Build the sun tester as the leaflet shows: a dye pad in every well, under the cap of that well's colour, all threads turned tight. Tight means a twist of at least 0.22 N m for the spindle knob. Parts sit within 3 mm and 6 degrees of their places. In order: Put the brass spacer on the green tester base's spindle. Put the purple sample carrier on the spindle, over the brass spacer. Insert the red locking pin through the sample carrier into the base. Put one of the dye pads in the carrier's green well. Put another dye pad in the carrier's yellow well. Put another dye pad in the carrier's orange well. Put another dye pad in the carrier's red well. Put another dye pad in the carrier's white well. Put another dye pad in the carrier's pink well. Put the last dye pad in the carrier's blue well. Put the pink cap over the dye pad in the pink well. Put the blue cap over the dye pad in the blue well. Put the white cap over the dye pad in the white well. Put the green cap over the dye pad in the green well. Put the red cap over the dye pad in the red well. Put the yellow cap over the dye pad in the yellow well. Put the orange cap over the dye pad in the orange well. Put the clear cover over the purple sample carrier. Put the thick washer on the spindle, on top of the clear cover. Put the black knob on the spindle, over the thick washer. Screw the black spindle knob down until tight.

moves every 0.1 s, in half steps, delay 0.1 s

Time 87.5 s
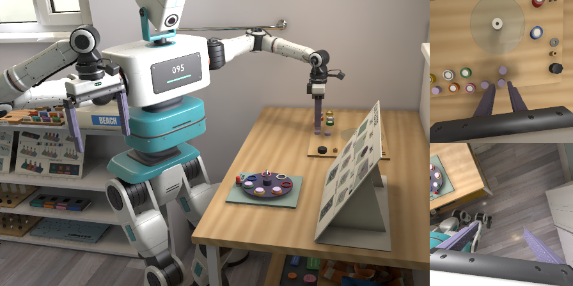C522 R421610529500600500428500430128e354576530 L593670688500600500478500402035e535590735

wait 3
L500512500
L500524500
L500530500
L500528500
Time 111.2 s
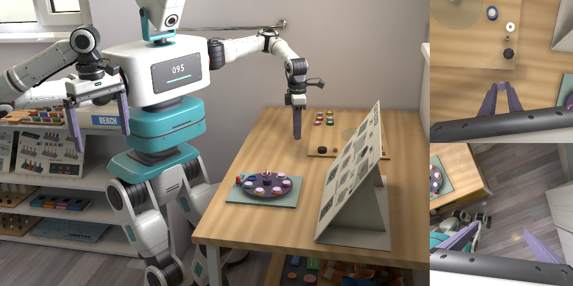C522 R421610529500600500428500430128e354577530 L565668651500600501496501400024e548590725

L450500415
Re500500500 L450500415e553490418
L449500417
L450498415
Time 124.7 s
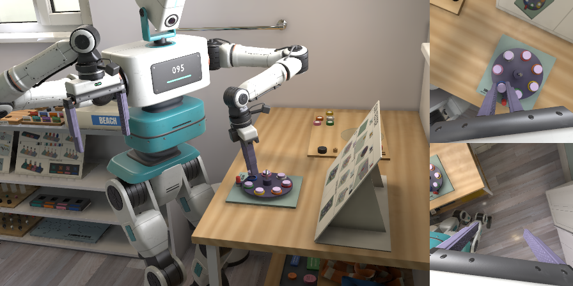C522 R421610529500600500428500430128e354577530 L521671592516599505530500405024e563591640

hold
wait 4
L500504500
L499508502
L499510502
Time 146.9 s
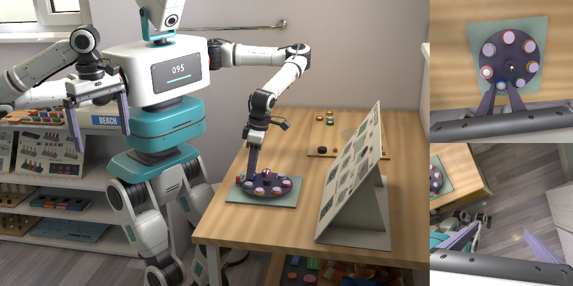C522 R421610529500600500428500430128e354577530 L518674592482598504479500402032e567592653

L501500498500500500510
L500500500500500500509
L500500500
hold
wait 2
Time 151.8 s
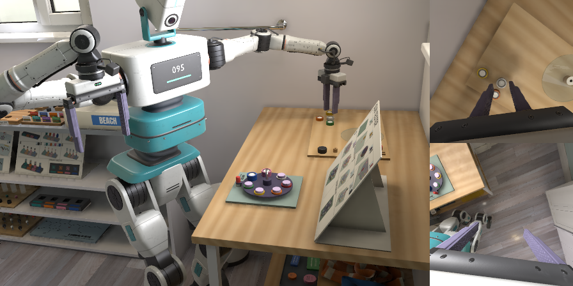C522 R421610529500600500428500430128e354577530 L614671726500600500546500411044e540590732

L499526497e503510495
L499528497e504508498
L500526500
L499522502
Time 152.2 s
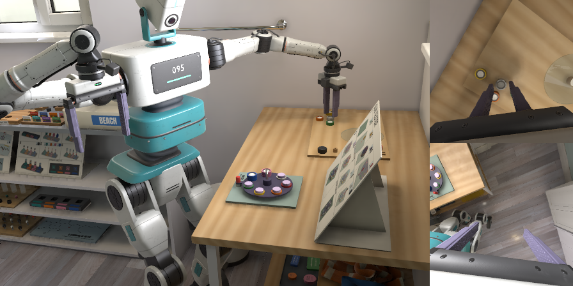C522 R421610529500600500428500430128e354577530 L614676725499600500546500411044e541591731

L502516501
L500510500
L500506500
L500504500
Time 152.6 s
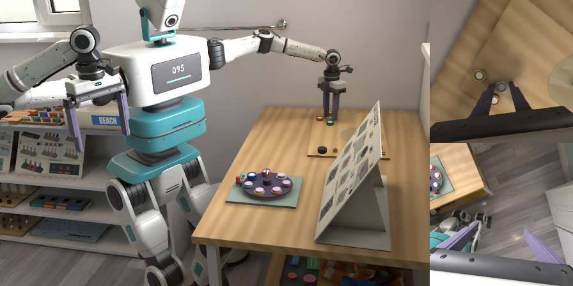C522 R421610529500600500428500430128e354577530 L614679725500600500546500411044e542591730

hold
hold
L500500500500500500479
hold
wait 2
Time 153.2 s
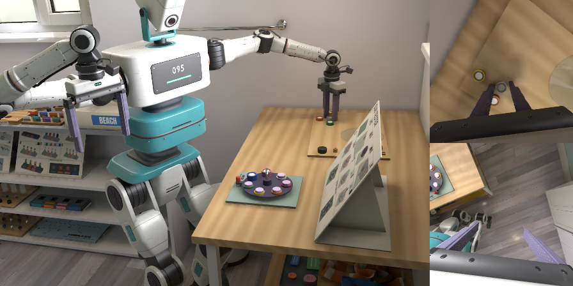C522 R421610529500600500428500430128e354577530 L614680726500600500546500411044e542591730

hold
hold
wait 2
L500480500
L498460496
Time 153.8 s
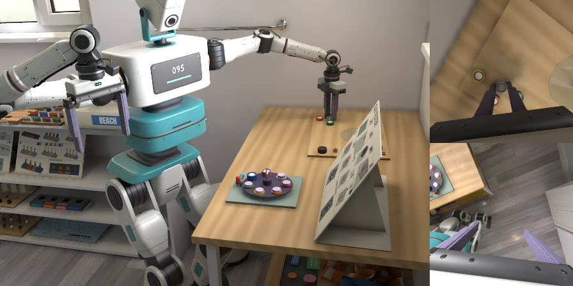C522 R421610529500600500428500430128e354577530 L614680725500600500546500411032e542591730

L489452481
L480454461500502500500
L467468436500506500500
L456484417499508502500e480506513
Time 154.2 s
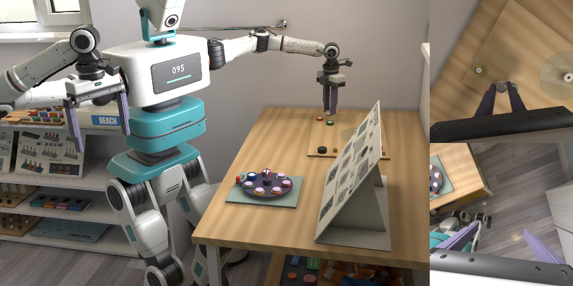C522 R421610529500600500428500430128e354577530 L611669719500600500545500411032e537591734

L452494409499506502500e487506509
L452498405499506502500e496502502
L449500405499508502500e504500498
L449500405499508502500e508496495
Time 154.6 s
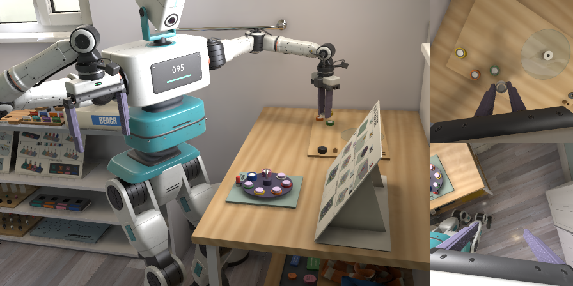C522 R421610529500600500428500430128e354577530 L600668699500600501540500408032e535592736

L452500405499506502500e518496488
L452502405499506502500e523498484
L451502406499508502500e527498480
L451500406497508501500
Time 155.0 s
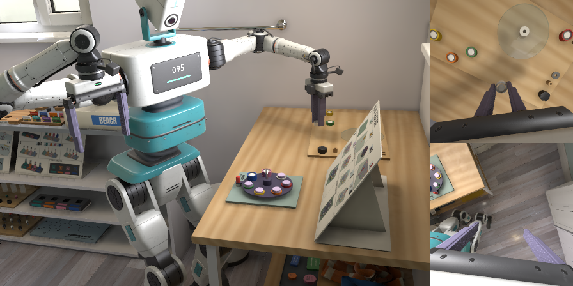C522 R421610529500600500428500430128e354577530 L589668678500600501535501406032e540591732

L451500406499508502500
L451500406499506502500
L452500405499506502500
L452500405497508501500
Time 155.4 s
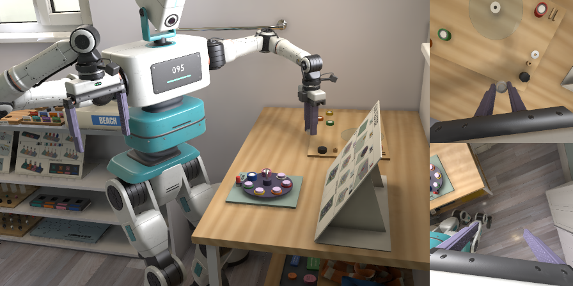C522 R421610529500600500428500430128e354577530 L579668659500600501531501405032e547590726

L451500406499508502500
L451500406500508500500
Re500500500 L451500406498508499500e547490421
L453500407497506501500e542490417
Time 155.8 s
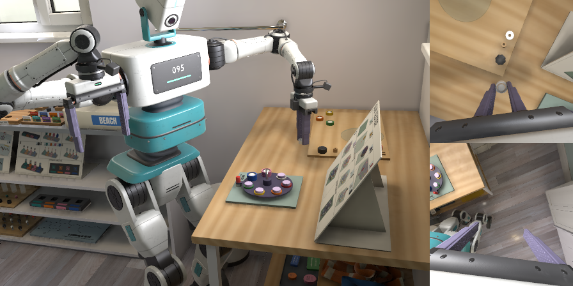C522 R421610529500600500428500430128e354577530 L567668636500600501524501403032e561588706

L453498407499506502500e538490412
L451500406499508502500e532494399
L451500406498508499500e525496399
L453502407498506499500e517498397
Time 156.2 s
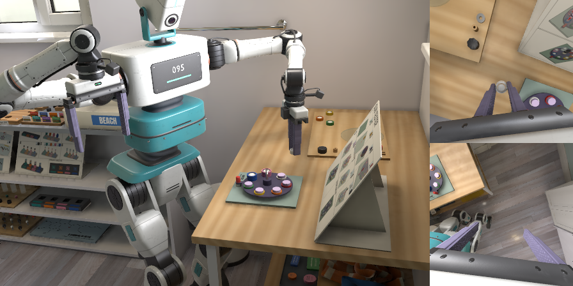C522 R421610529500600500428500430128e354577530 L558668617500600501520501402032e567587690

L455504414499506502500
L460504422499506502500
L467506436497504501500
L475506450497504501500
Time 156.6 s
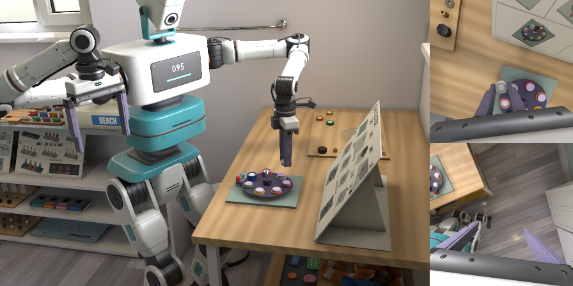C522 R421610529500600500428500430128e354577530 L547669596500600501515501401032e569587665

L485508471
L494508487
L498504496
hold
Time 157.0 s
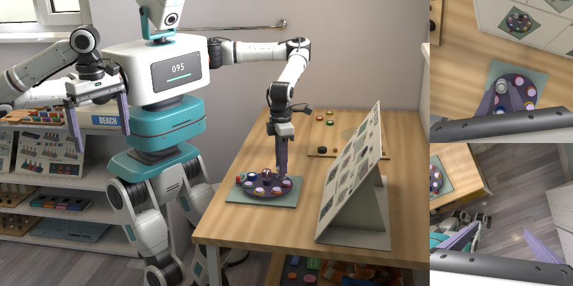C522 R421610529500600500428500430128e354577530 L544670591499600500514500401032e569588660

L500500500
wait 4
L500506500
L500510500
L500510500
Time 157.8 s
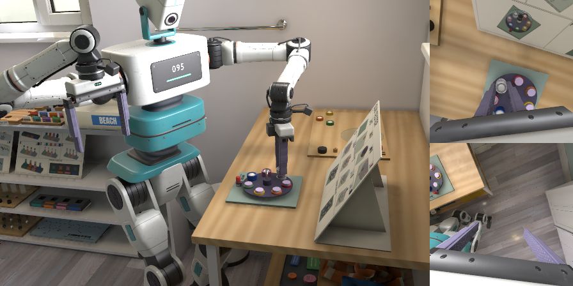C522 R421610529500600500428500430128e354577530 L544671591499600500514500401032e569588660

L500508500
L500508500
L500510500
L500510500
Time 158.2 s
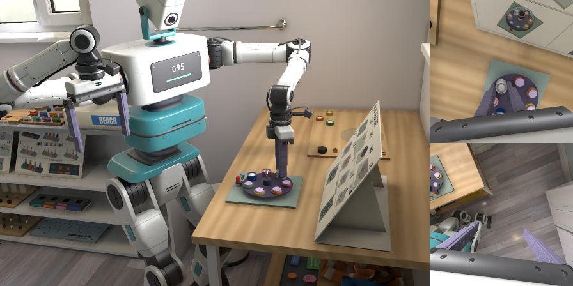C522 R421610529500600500428500430128e354577530 L544673591499600500514500401032e568589660

L500510500
L500508500
hold
hold
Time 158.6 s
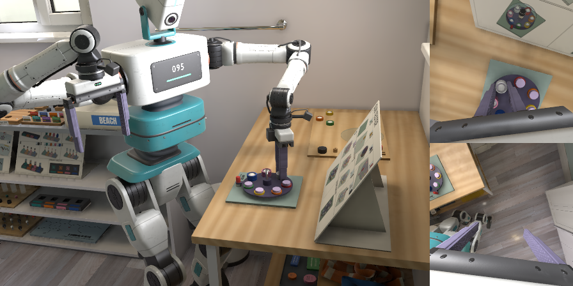C522 R421610529500600500428500430128e354577530 L544675591499600500514500401032e568590660

L502500501500500500510
L502500501500500500509
hold
hold
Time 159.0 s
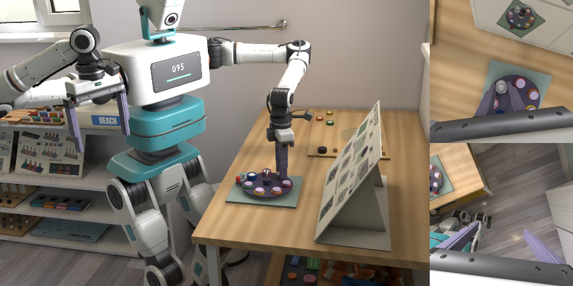C522 R421610529500600500428500430128e354577530 L544675591499600500514500401033e568590660

hold
hold
L500498500
L499482502
L503468507
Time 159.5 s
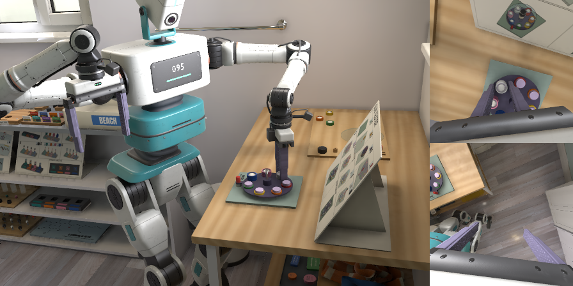C522 R421610529500600500428500430128e354577530 L544675591499600500514500401041e568590660

L517470530
L532478557500498500500
Re499500502 L541488577500496500500e501486587
L546494587
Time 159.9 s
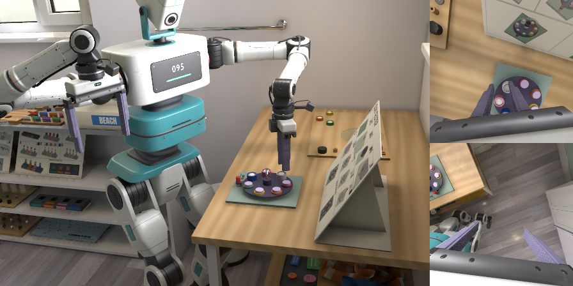C522 R421610529500600500428500430128e354577530 L548669598500600500514500401041e569588669

L548496588502496501500
L550498589503496499503
L550500589501496498500
L548502588500496500500
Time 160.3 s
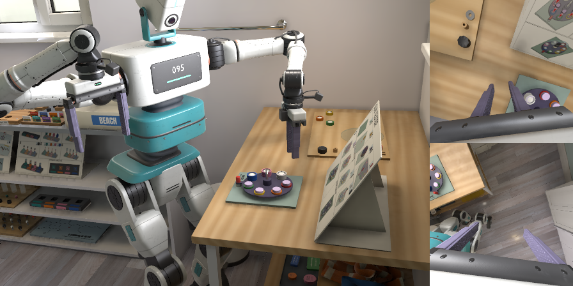C522 R421610529500600500428500430128e354576530 L558668617500600500517500401041e567587691

L548502588502496501500
L550500589503496499500
L550500589
L550500589501496498500
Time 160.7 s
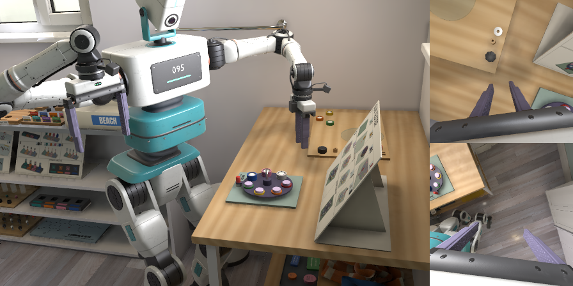C522 R421610529500600500428500430128e354577530 L569668637499600500520500402044e559588711

L550500589
L550500589502496501500
L550500589502496501500
L548500588501496498500e459508538
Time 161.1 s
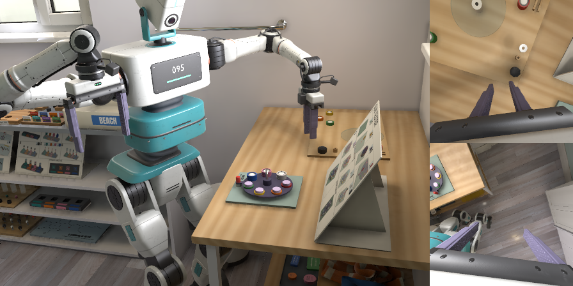C522 R421610529500600500428500430128e354577530 L582668659499600500523500403044e546589727

L548500588501496498500e463508531
L550500589500496500500e470508524
L550500589500496500500e475504520
L548502591503496499500e481504514
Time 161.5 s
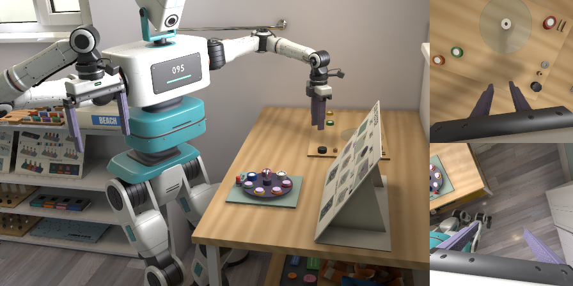C522 R421610529500600500428500430128e354576530 L591668677499600499525499403044e540591732

L550500589503496499500
L549502586501496498500
L545504581501496498500
L540506574
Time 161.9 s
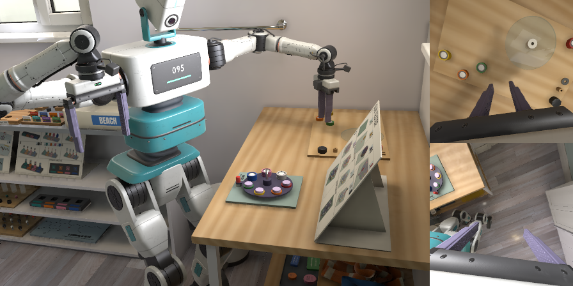C522 R421610529500600500428500430128e354577530 L602668697499600499528500404044e538591734

L533508559501498498500
L527510543501498498500
L516510527
L507510512
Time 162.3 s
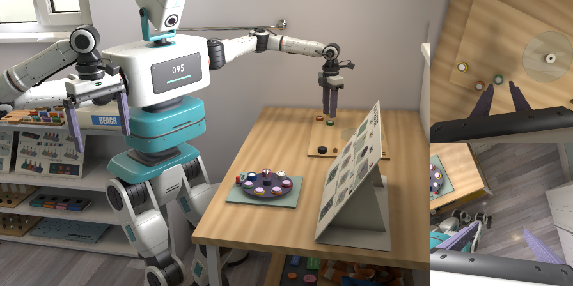C522 R421610529500600500428500430128e354577530 L610670710499600499530499405044e539591733

L502506504
hold
hold
hold
hold
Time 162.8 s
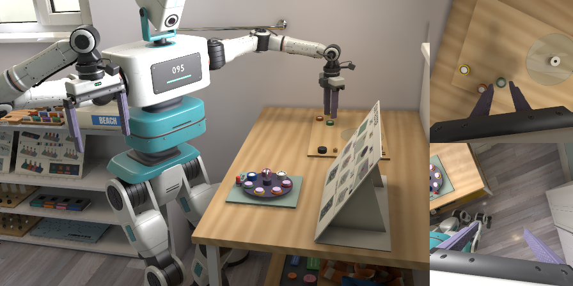C522 R421610529500600500428500430128e354577530 L610671712500600500530500405044e539590732

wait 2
L500512500
L500524500
L500530500
L500528500
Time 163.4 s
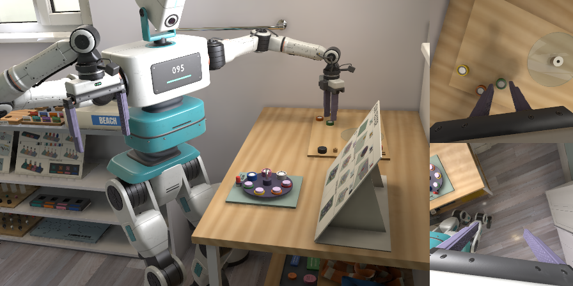C522 R421610529500600500428500430128e354577530 L611675712500600500530500405044e540590732

L500522500
L500516500
L500512500
hold
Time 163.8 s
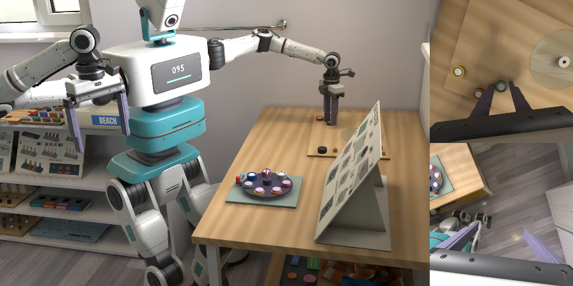C522 R421610529500600500428500430128e354577530 L610679712500600500530500405044e541590731

L500502500
L500502500500498500479
hold
L500500500500500500500
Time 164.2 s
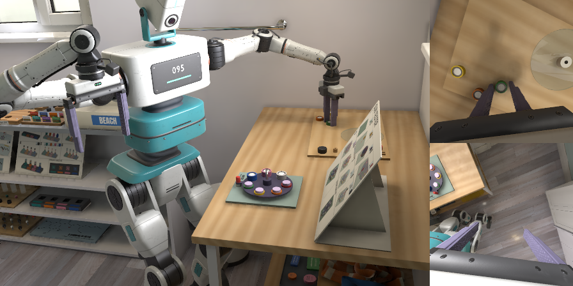C522 R421610529500600500428500430128e354577530 L610680712500600500531500405043e541590731

hold
hold
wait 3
L498480499e490506505
L495460492e486508510
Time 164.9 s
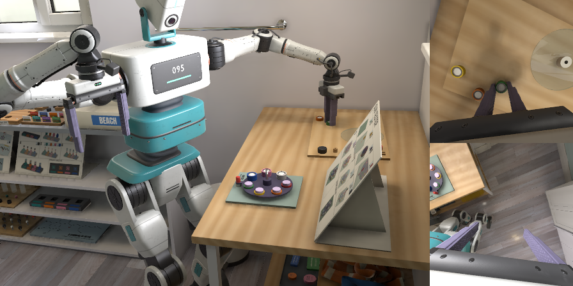C522 R421610529500600500428500430128e354576530 L610678712500600500530500405032e541591732

L484448477500498500500
L472444463
L459450442502496501500
L448462426499494502500
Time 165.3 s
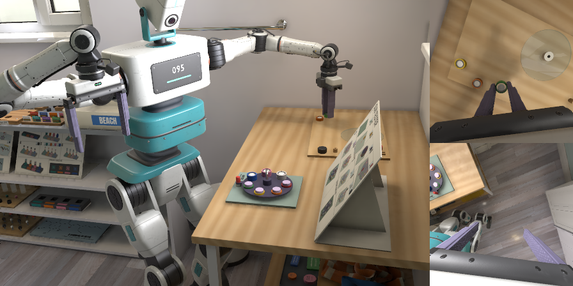C522 R421610529500600500428500430128e354576530 L604666704501600501532500405032e536591735

L442478417499494502500
L437490414499494502500e501502498
L436498411499494502500e505506496
L438502412499492502500
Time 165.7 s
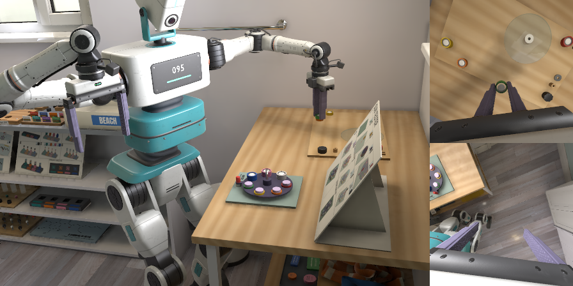C522 R421610529500600500428500430128e354576530 L593663687501600501536501407032e535591736

L438502412498492503500
L436502411498494503500
L438500412499494502500
L438500412499494502500
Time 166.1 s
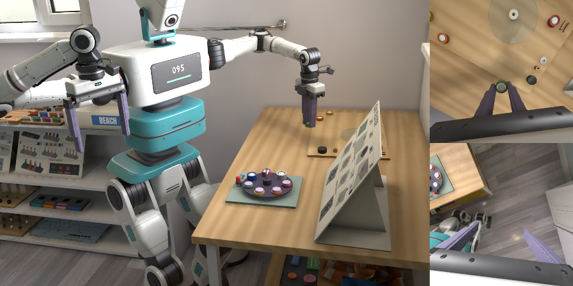C522 R421610529500600500428500430128e354576530 L579663668500600501541501409032e539591733

L438500412499494502500
L438500412499494502500
L438500412497494501500
L439500413497494501500
